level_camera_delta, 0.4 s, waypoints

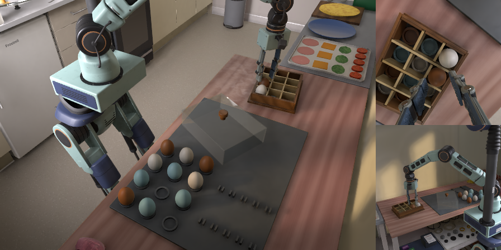R 303 630 987, 0 100 0, -93 0 -37, 47. Base. Camera 720, 0 67 74, 100 0 0

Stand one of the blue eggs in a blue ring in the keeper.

R458455429500500500505 B500500500
